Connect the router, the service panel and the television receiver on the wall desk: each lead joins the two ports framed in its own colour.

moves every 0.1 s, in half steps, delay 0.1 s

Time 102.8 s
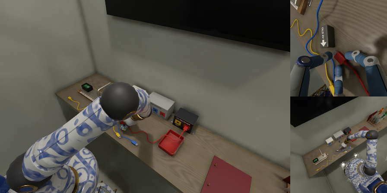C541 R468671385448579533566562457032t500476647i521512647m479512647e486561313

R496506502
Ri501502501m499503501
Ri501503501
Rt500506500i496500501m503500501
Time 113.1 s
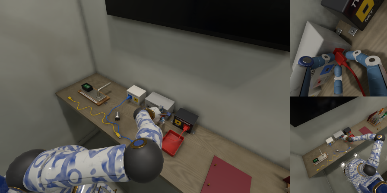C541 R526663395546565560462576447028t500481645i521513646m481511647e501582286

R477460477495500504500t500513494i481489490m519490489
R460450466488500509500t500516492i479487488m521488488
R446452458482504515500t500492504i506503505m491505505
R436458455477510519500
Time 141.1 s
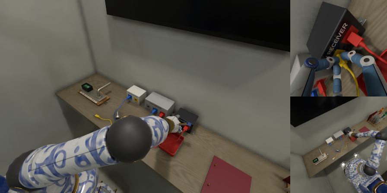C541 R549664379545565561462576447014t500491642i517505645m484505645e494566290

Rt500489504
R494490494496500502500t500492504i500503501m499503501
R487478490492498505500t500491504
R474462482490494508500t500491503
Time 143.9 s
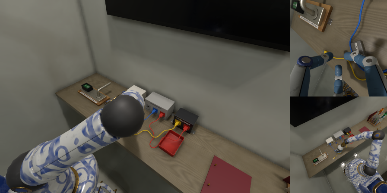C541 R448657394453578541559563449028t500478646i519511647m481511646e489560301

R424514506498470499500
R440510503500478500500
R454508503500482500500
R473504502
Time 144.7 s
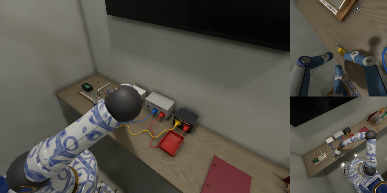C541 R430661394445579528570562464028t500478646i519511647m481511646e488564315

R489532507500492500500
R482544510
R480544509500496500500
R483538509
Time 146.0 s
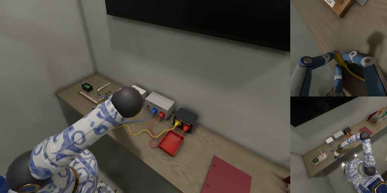C541 R425673397444579526571562467021t500481647i516508647m483508647e488572325

Rt500506500i495498500m505499500
Rt500505500i499501500m501501500
Rt500505500
Rt500502498i494498497m506498497
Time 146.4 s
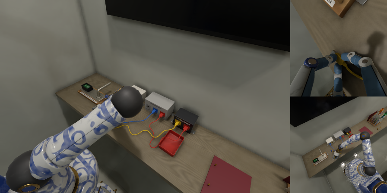C541 R425673397444579526571562467014t500487647i514507647m485507647e488572325

Rt500507495i485493492m514493493
Rt500514491i476488485m523488486
Rt500516490i472486481m527487482
Rt500513492i473488481m527489482
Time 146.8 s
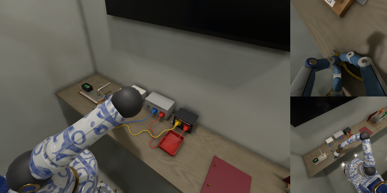C541 R425673397444578526571562467006t500494643i513504646m486504646e488572325

Rt500511493
Rt500510494i472490481m527490482
hold
R500500500
R502488501
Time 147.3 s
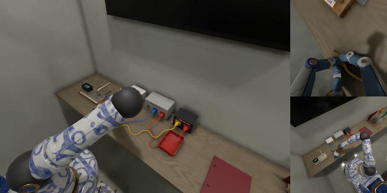C541 R425673397443578526571562467005t500495642i512503646m487503646e489572325

R504472500t500509495m528491481
R509450501500504500500e497470475
R516434505500510500500e493460465
R525432505500522500500t500508496i471491480m529491481e485450459
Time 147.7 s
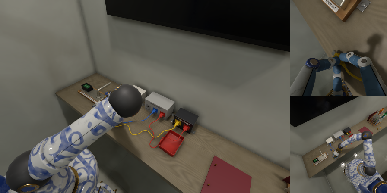C541 R426666398444579527571562466005t500496641i513503646m487504646e488568322

R529438506500532500500e478444454
R527450505499536502500
R526458507499538502500
R526466507500538500500
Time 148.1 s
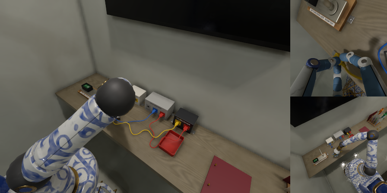C541 R433653399453579540559562448004t500496642i512504646m487504646e482555312

R526470507500538500500t500507496i470491480m530491480
R530474509500538500500
R532476510500538500500
R530482509500538500500t500506497m530492480
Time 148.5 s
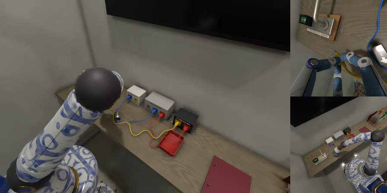C541 R439648401464579550545561436004t500496642i512504646m487504646e476548309

R532486510500538500500
R532492510500536500500
R533494511500538500500
R533498511500538500500t500505498i469491479
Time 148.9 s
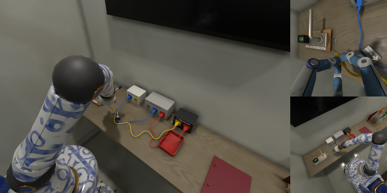C541 R446645403479579558526562426004t500496642i513504646m487504646e468541308

R534502513500538500500
R534508513502538501500
R534512513503538499500
R535516512503538499500t500504498i469492479m530492480
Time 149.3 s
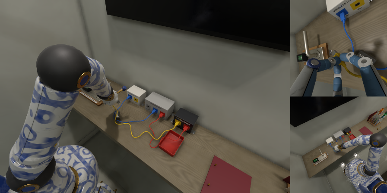C541 R453646406495578562504563422004t500496642i512504646m487504646e460537312

R532518512504538498500
R532520512505540499500e466502545
R531524514505538499500e468506549
R531526514507538497500t500503499m531493480e476512551
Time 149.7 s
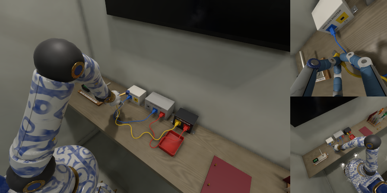C541 R461650409513576564483566426004t500496642i512504646m487504646e454537320

R531528514505538496500e484518551
R532534517505538496500t500502499e490526555
R534538521506536494500m531493479
R538542523506530494500i468492478
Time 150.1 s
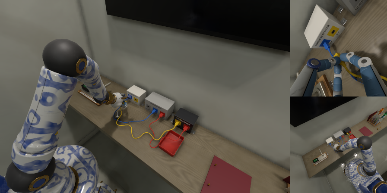C541 R468656413531572562466569436005t500496642i512504646m487505646e451541330

R540542526505522496500
R535534528504512498500t500501499
R527522525i468493478
R514508515t500501500
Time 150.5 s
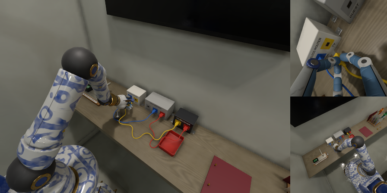C541 R477663419541569559460572444005t500496642i512504646m487505646e455551341

hold
Rt500501500
hold
R502498501501500498500
R507498509505504496500t500500501
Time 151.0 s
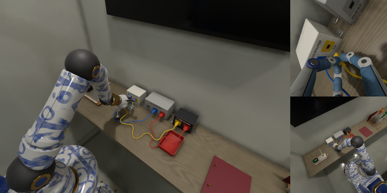C541 R477664420541569559460572444005t500496642i512504646m487505646e455551341

R511498516509506493500
R510498518506504494500m532493478
R509498512i467493477
R507498509501500498500t500499500
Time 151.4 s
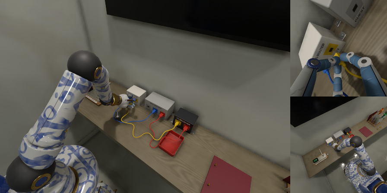C541 R479663423545565561461576447005t500495643i512504646m487505646e456553343

R505500508
R505500508
R505500508t500499501
R505500508t500512492i474488481m526488482
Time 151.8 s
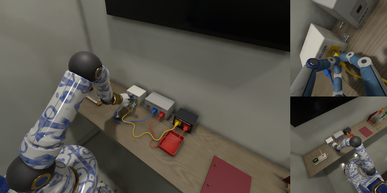C541 R481663424546565561462576448005t500495643i512504646m487505646e456554344

R507500509i474488482
R508500510t500511493
R509502512i473488481
R509502512t500509494
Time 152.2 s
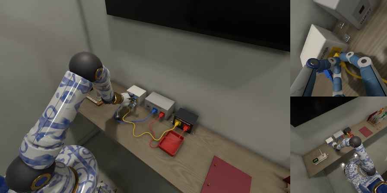C541 R481663426546565561461576448004t500496641i513504646m487504646e456555344

R509502512t500508495m527489482
R510506511
R510510511
R508510510
